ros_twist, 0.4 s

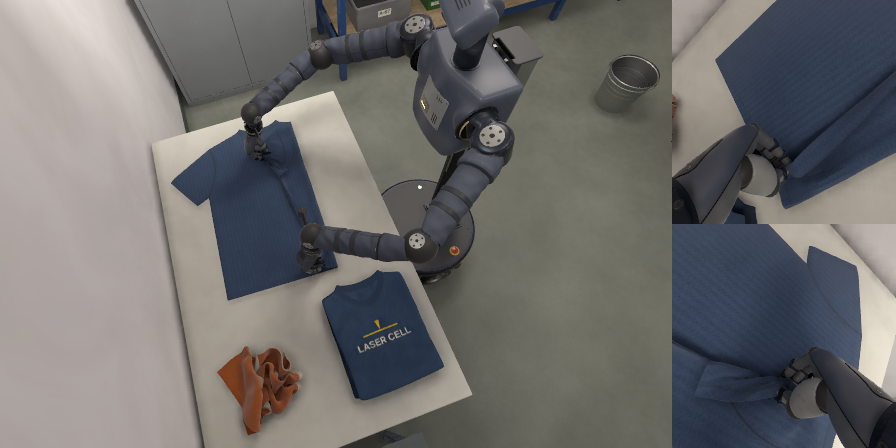R 628 -273 827, -50 1 -86, 86 -2 -50, 0, tips 17 48 120, 20 63 126, 4 57 124, -12 55 122, -28 57 109. L 583 206 830, -50 1 -87, -87 3 50, 0, tips 10 -46 121, 18 -57 125, 3 -58 126, -12 -51 122, -28 -53 109. Base. Camera 655 701 2113, -12 -42 -90, -94 35 -4

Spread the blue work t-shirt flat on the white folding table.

right_twist: {linear: {x: 0.009, y: 0.000, z: 0.006}, angular: {x: 0.01, y: -0.15, z: -0.01}}
right_gripper: {position: 0.000}
right_thumb: {thumb_x: -0.006, thumb_y: -0.046, thumb_z: 0.027}
right_index: {index_x: 0.002, index_y: 0.026, index_z: 0.014}
right_middle: {middle_x: -0.001, middle_y: 0.012, middle_z: 0.006}
right_ring: {ring_x: 0.000, ring_y: 0.008, ring_z: 0.000}
right_little: {little_x: 0.000, little_y: 0.010, little_z: 0.000}
left_twist: {linear: {x: 0.007, y: -0.002, z: 0.003}, angular: {x: -0.01, y: -0.15, z: 0.00}}
left_gripper: {position: 0.000}
left_thumb: {thumb_x: -0.010, thumb_y: 0.071, thumb_z: 0.039}
left_index: {index_x: 0.001, index_y: -0.044, index_z: 0.019}
left_middle: {middle_x: 0.000, middle_y: -0.025, middle_z: 0.012}
left_ring: {ring_x: 0.000, ring_y: -0.019, ring_z: 0.000}
left_little: {little_x: 0.000, little_y: -0.014, little_z: 0.000}
cmd_vel: {linear: {x: 0.000, y: 0.000}, angular: {z: 0.000}}
